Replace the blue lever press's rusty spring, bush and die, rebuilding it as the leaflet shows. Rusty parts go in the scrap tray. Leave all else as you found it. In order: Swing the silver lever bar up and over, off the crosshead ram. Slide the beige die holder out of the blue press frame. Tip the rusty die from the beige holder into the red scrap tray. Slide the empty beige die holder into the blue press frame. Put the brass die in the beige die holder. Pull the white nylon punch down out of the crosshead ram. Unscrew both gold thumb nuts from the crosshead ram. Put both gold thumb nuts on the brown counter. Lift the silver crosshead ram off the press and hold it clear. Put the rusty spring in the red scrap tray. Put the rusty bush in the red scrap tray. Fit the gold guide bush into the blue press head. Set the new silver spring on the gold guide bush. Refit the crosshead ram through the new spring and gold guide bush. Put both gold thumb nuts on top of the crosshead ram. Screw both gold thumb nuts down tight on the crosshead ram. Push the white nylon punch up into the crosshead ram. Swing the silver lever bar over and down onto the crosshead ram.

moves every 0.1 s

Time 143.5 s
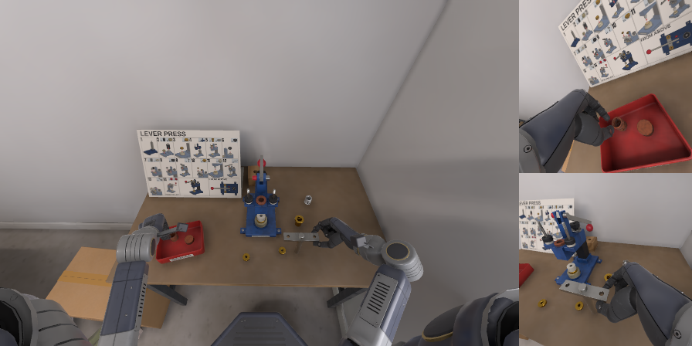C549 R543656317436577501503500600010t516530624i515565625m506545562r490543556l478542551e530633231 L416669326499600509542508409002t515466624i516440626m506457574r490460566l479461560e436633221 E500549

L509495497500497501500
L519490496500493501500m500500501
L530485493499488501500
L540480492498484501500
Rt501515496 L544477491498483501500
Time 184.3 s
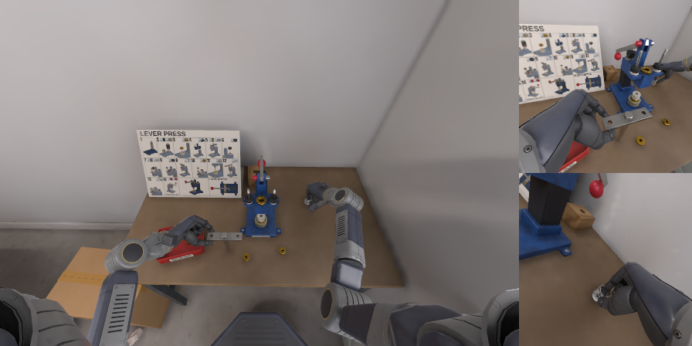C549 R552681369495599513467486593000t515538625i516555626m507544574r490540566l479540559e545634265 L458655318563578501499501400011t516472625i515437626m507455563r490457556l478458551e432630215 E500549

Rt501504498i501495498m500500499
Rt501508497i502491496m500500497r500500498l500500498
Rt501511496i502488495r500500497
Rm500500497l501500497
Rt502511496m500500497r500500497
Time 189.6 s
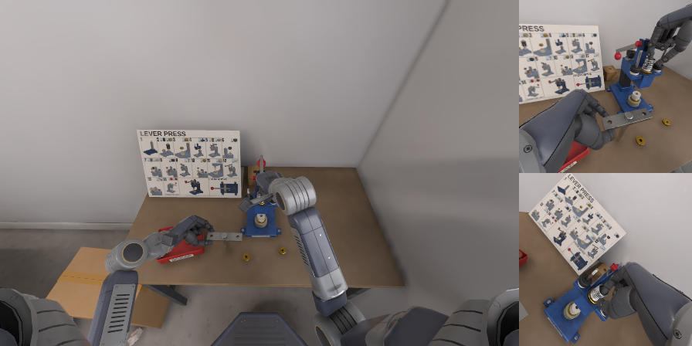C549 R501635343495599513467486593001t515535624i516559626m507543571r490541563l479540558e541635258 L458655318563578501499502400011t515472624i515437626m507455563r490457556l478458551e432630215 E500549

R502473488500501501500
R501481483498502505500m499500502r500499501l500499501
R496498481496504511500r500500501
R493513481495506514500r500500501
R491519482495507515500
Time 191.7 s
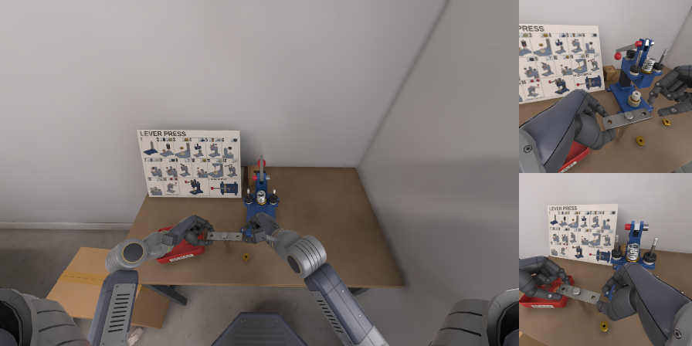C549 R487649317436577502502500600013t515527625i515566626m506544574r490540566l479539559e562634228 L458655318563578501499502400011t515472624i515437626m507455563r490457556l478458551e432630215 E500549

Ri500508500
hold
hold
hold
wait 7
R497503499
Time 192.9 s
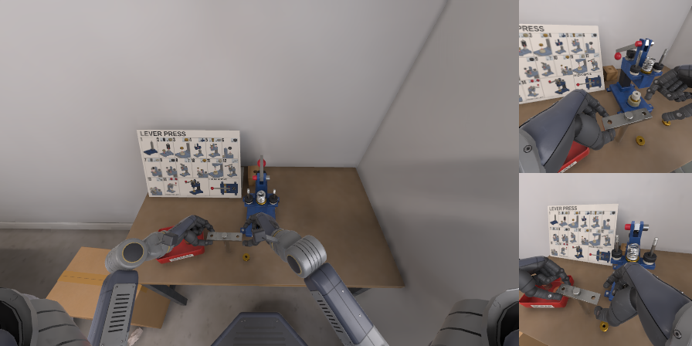C549 R487649317436577502502500600024t515519624i515574626m506543574r490540566l479539559e562634228 L458655318563578501499502400011t515472624i515437626m507455563r490457556l478458551e432630215 E500549

R491510499
R488514499
R487514499
R491510499
R496504499
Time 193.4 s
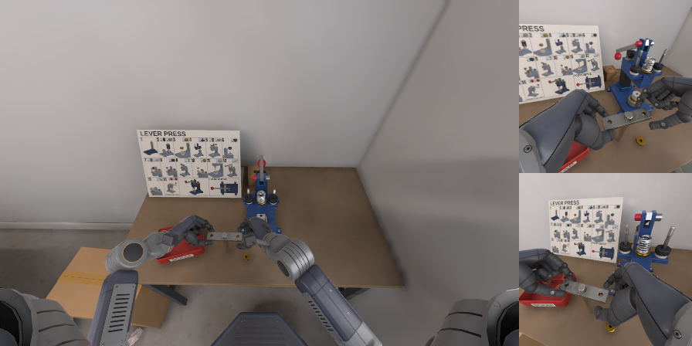C549 R482655317436577501502500600024t515519624i515574626m506543574r490540566l479539559e562635229 L458655318563578501499502400011t515472624i515437626m507455563r490457556l478458551e432630215 E500549

hold
hold
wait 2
Rt501509500i500491500 Lt502481494i503519493
Rt500512500i500488500 Lt502480494i503520493
Rt500512500i500487500
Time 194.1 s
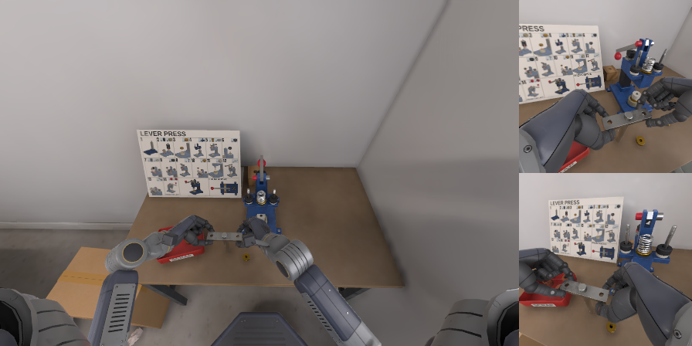C549 R481656317436577501502500600014t515526624i515567626m506543574r490540566l479539559e562635230 L458655318563578501499502400011t515472624i515437626m507455563r490457556l478458551e432630215 E500549

Rt500502500i500496499
Rt501508497i501490496m500500498r500500498l500501498
Rt502516495i503483494m500500497r500500497l501500497
Rt502520494i503482494l501501497
Rt502520494i503482494m500500497r500500497l501501497
Ri503481494m500500497r500500497
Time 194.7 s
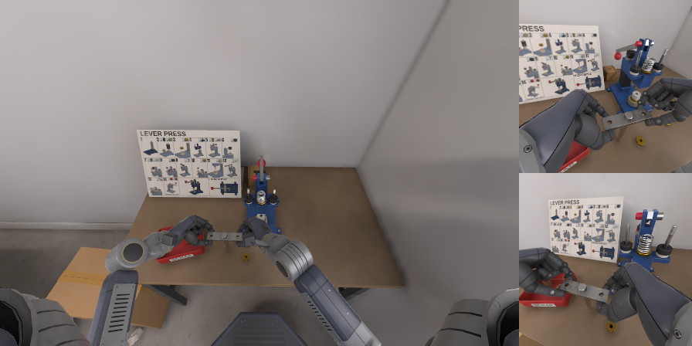C549 R481656317436577501502500600010t515529624i516564625m506544571r490540563l479540556e562635230 L458655318563578501499502400011t515472624i515437626m507455563r490457556l478458551e432630215 E500549

Rm500500497r500500497l500500498
Rm500500497r500500497l500500498
hold
Ri502481493m500500497r500501497l500501498
hold
R501498499m500500497l500501498 L501498499
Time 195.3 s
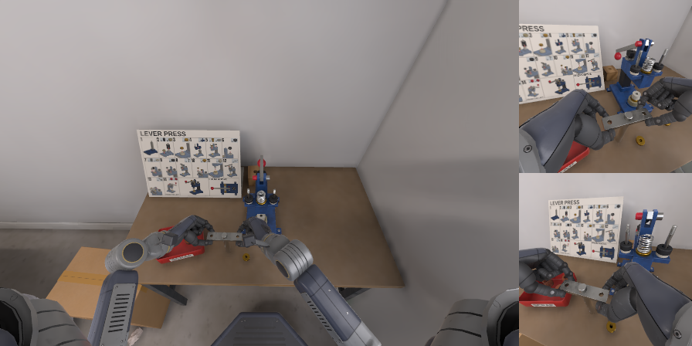C549 R481656317436577501502500600010t515529624i515564625m506544565r491541557l479541552e562635230 L458655318563578501499501400011t515472624i515437626m507455563r490457556l478458551e432630215 E500549

R501496499m500501498r499501499 L500495499
R501491499 L500492499
R500486500500499499500 L500488499500500499500
R500485500m500501499r500501499 L500487498500499499500
R501487499500499499500 L500488499500499499500
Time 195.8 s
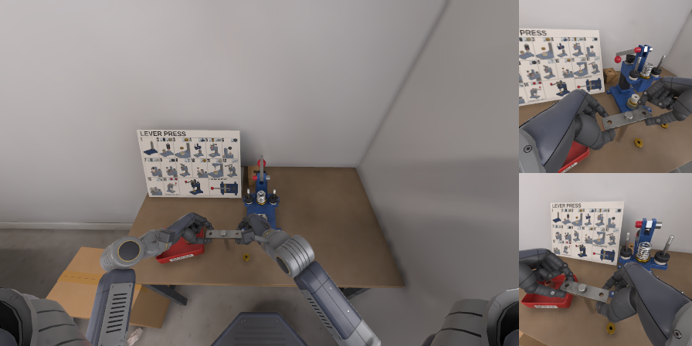C549 R481651318437577501501500600011t515529624i515564625m506545563r490542556l478541551e560635231 L458651318564577501500501400011t515472624i515437626m507455563r490457556l478458551e433631216 E500549

R501490499 L501491499
hold
R501498499 L500498499
hold
hold
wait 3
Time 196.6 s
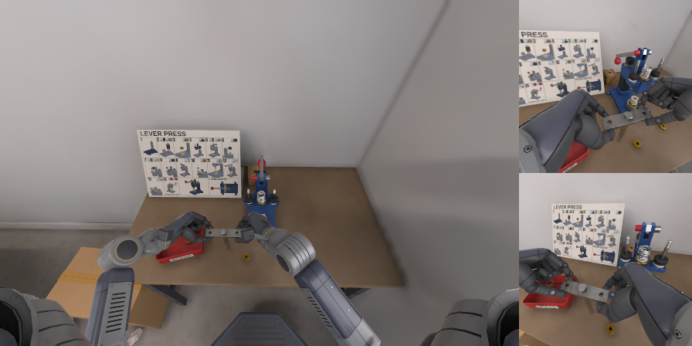C549 R481649318437578500501500600011t515529624i515564625m506545563r490543556l478541551e560635232 L458649318564577501500501400011t515472624i515437626m507455563r490457556l478458551e433631217 E500549

hold
R502493499t502524492i504478492 L501493499t503476492i504524491
R503486499t502525491i504477491 L501485499t503475491i504525490
R503476499i504476491 L502476499
R503469499 L502470499
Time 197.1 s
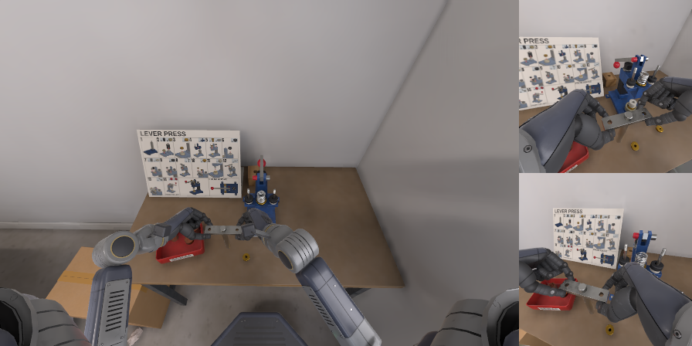C549 R482644317437578500501500600011t515529624i515564625m506545563r490543556l478541551e558636233 L458644318564577501500501400011t515472624i515437626m507455563r490457556l478458551e434632219 E500549

R503461499 L502462499t503475491
R504456499 L503456499
R505454500 L504453500
R506454501 L506453501
R511455503e472498533 L510455503
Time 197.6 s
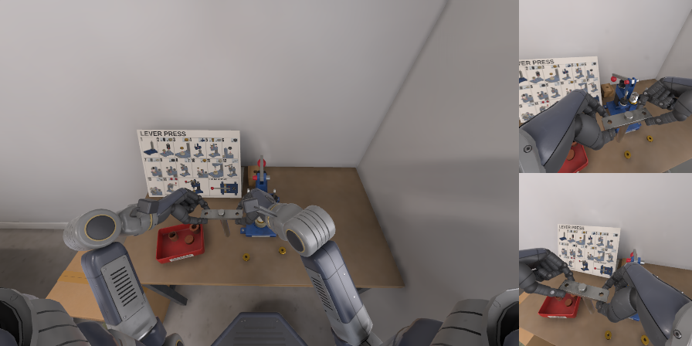C549 R485619318437578501501500600010t515529624i516564626m506545563r490543556l478541551e549637245 L461619319564577502501502400011t515472624i515437626m507455563r490457556l478458551e450637242 E500549

R516458505e471495534 L515458505
R520463508 L520463509500500500500
R524468511 L524467511e507489540
R527472514 L526471514e496491531
R527476517501499501500 L527475517e501490528
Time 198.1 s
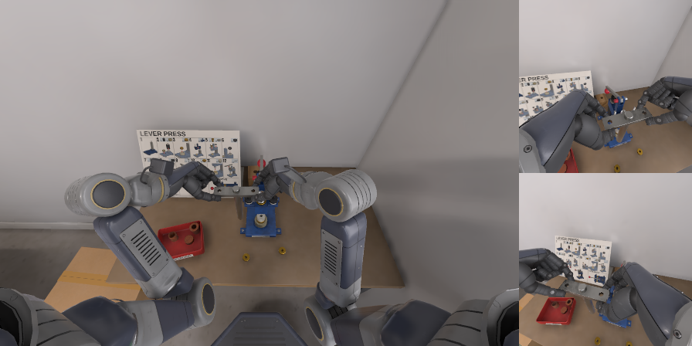C549 R497601325437578501501500600010t515529624i516564626m506545563r490543556l478541551e537633264 L473601325564577501500501400011t516472624i515437626m507455563r490457556l478458551e460631268 E500549

R526482521 L526480521501500500500e508489525
R525487524 L524486524
R521492525 L521491525
R517496526 L517495526
R515498526 L514498526
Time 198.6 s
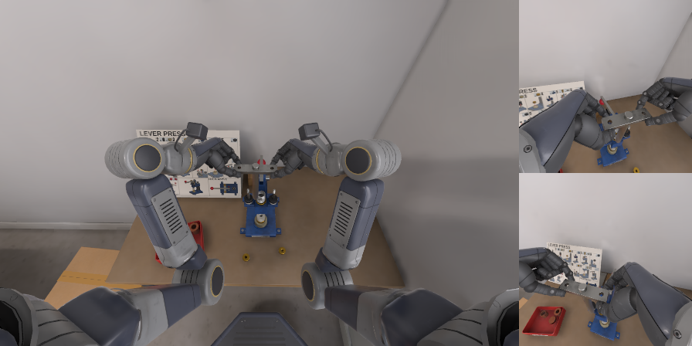C549 R508596339436577500500500600010t515529624i516564626m506545563r490543556l478541551e535627277 L484596339563577501500502400011t516472624i515437626m507455563r490457556l478458551e464626278 E500549

R513499524 L513500524
R509504516 L509504516
R505507507 L504508508
R502506501 L501506501
hold
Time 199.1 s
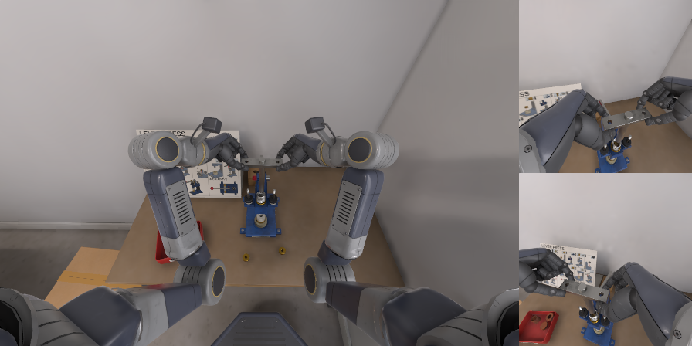C549 R511599345436577501500499600010t515529624i516564626m506545563r490543556l478541551e536626279 L487599345564577502500502400011t516472624i515437626m507455563r490457556l478458551e465625278 E500549

hold
hold
hold
hold
hold
R499498498 L499498499
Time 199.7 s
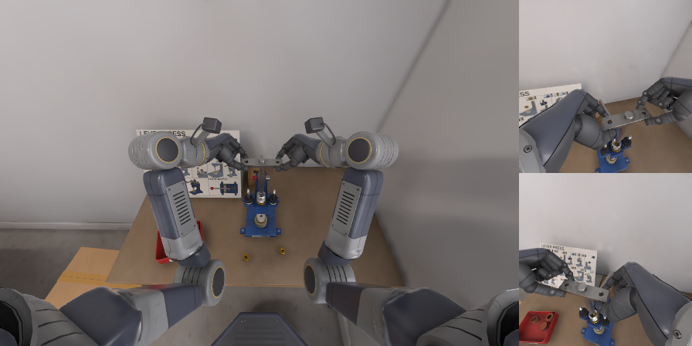C549 R511599345436577501500499600010t515529624i516564626m506545563r490543556l478541551e536626279 L487599345564577502501502400011t516472624i515437626m507455563r490457556l478458551e465625278 E500549

Rt503524491 L498498499
hold
hold
hold
R501502498500501500500 L500503499
R502507498 L501507499500501500500
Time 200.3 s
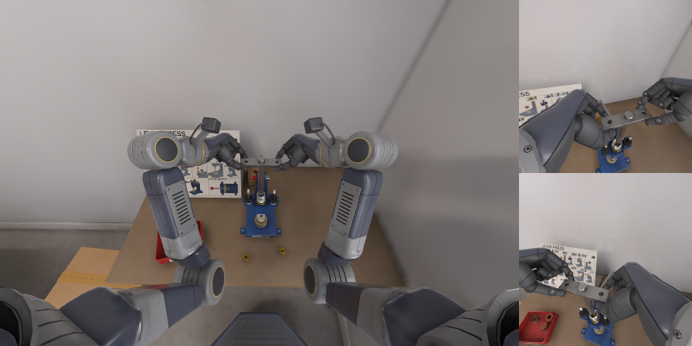C549 R511599345436577501501499600010t516530624i516564626m506545563r490543556l478541551e536627278 L487599345564577502501502400011t515472624i515437626m507455563r490457556l478458551e464626277 E500549

R502509498 L501509499
R501508499 L500508498
L499504498
L499500499
R500499498
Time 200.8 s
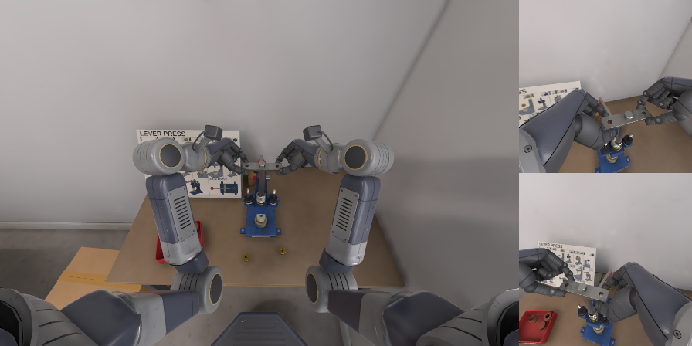C549 R511603345436577501501499600010t516530624i516564626m506545563r490543556l478541551e537628275 L487603346564577501500502400011t516472624i515437626m507455563r490457556l478458551e463627275 E500549

hold
hold
hold
R500499499
R500499500 L499499499
hold
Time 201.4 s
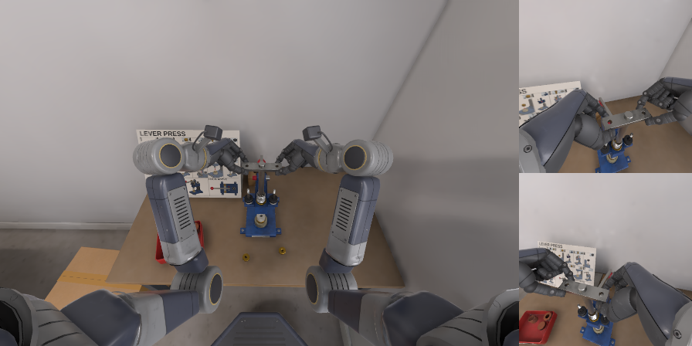C549 R511603345436577501501499600010t516530624i516564626m506545563r490543556l478541551e537629275 L487603346564577501500502400011t516472624i515437626m507455563r490457556l478458551e463627275 E500549

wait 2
R500500499 L500500499
R501502499 L500502499
R501503498 L500503499
R500503498 L500503499
R500501499 L499501499
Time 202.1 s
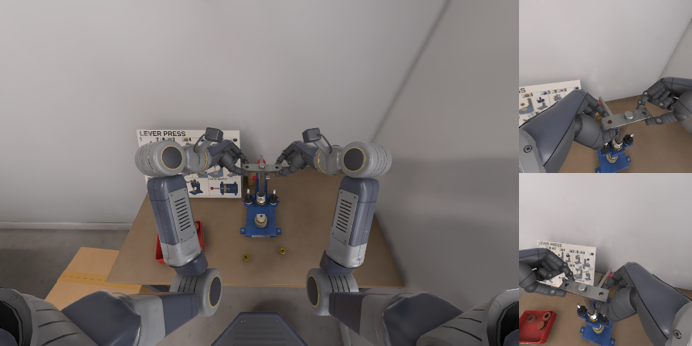C549 R511605345437577501501499600010t516530624i516564626m506545563r490543556l478541551e538629274 L487605346564577501500502400011t516472624i515437626m507455563r490457556l478458551e463628273 E500549

R500500499
hold
hold
R500502498 L500503498
R500506498 L500507498
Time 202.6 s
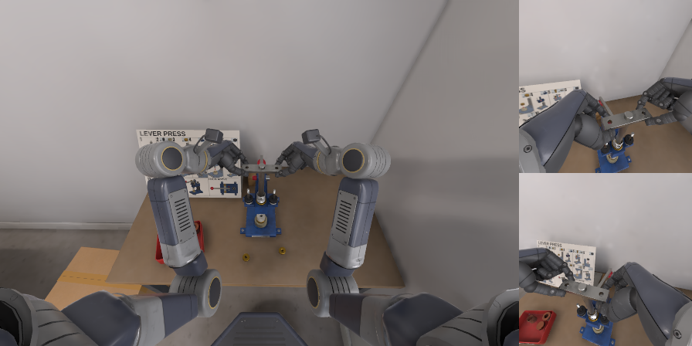C549 R511605345436577501501499600010t516530624i516564626m506545563r490543556l478541551e538630273 L487605346564577501500502400011t516472624i515437626m507455563r490457556l478458551e463629272 E500549

R500509498 L499509498
R500510498 L499510498
R501510498 L500510498
R501508498 L500508498
R500504498
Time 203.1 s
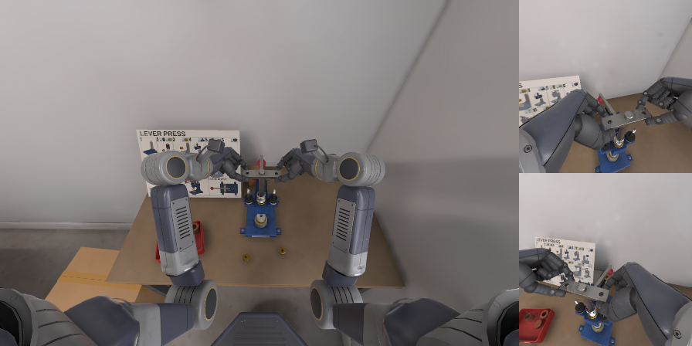C549 R511611345436577501501499600010t516530624i516564626m506545563r490543556l478541551e540632268 L487611345564577501500502400011t516472624i515437626m507455563r490457556l478458551e461631268 E500549

L499500499
hold
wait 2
L499499498
R500499498
hold
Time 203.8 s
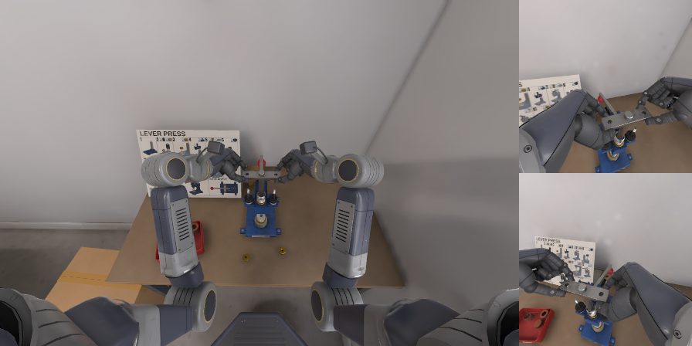C549 R511612345436577501501499600010t516530624i516564626m506545563r490543556l478541551e540632267 L487612345564577501500502400011t516472624i515437626m507455563r490457556l478458551e460631267 E500549

hold
hold
R500500499 L500500499
R501502499 L500502499
R501503498 L500503498
R500503498 L500503498
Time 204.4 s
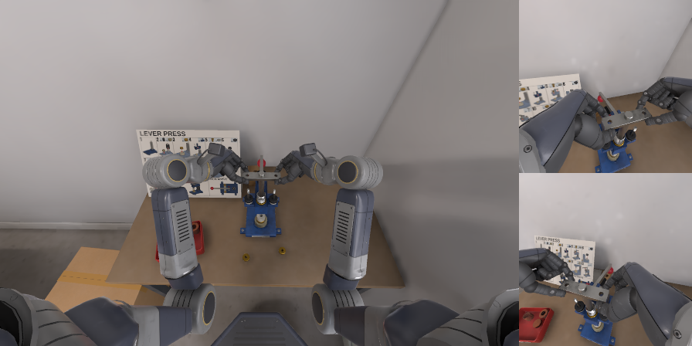C549 R511613345437577501501499600010t516530624i516564626m506545563r490543556l478541551e540632266 L487613345564577501500502400011t516472624i515437626m507455563r490457556l478458551e460632266 E500549

hold
L499500499
hold
hold
R501503498 L500502498
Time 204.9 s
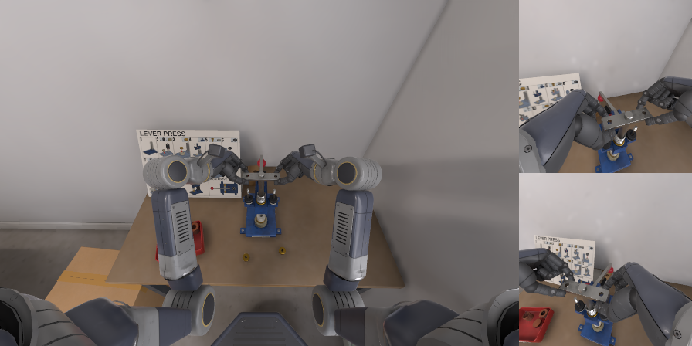C549 R511614345437577501501499600010t516530624i516564626m506545563r490543556l478541551e540633266 L487614345564577501500502400011t515472624i515437626m507455563r490457556l478458551e460632266 E500549

R500507498 L499506498
R500510498 L499510498
R500512498 L499512498
R500516498 L499516498
R501520499 L499520499
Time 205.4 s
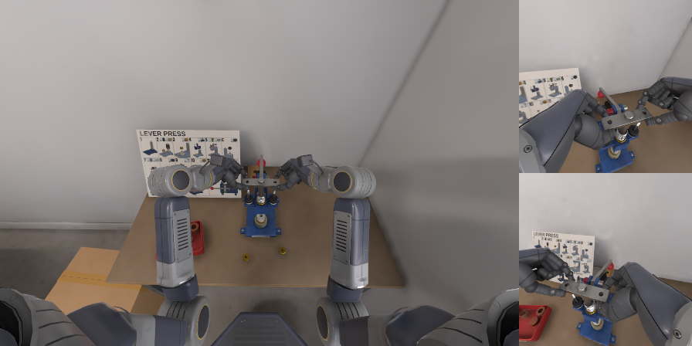C549 R511622345437577501501499600010t516530624i516564626m506545563r490543556l478541551e542634260 L487621345564577501500502400011t515472624i515437626m507455563r490457556l478458551e457634260 E500549

R501518499 L500518499
R501513498 L500512499
R500506498 L499506499
R500501499
hold
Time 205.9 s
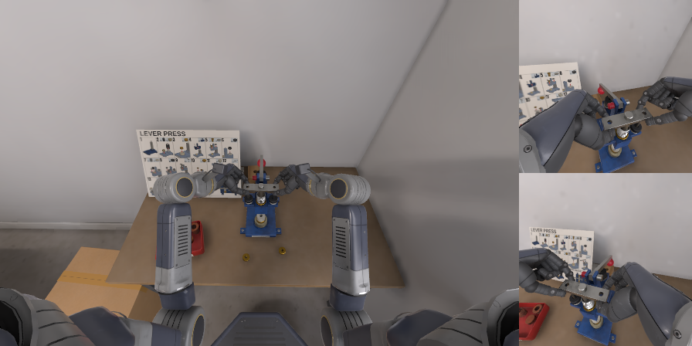C549 R511627345436577501501499600010t516530624i516564626m506545563r490543556l478541551e544636256 L487627345564577501500502400011t515472624i515437626m507455563r490457556l478458551e455635256 E500549

hold
Lt501475491i504526489
L500498498
hold
R500501499 L501501498
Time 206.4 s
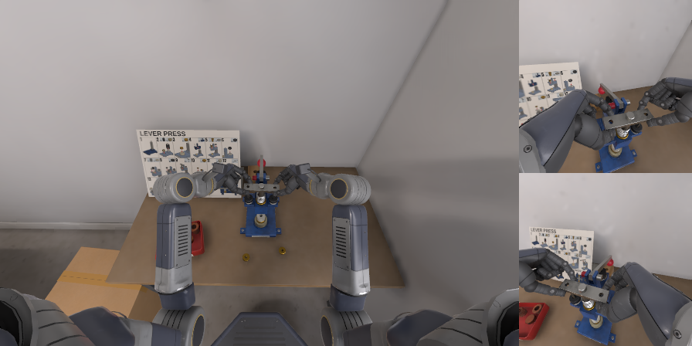C549 R511627345437577501501499600011t515528624i516563625m506545563r490543556l478541551e544636256 L487627345564577502501502400011t516472624i528438626m507455563r490457556l478458551e455635256 E500549

R500503500501500500500 L501503498501501500500t502475491
R500505500 L501504498i492526488
R500505500 L501505498
R500507499 L500507499t504474491
R500508499 L498509499t507474491i499526489
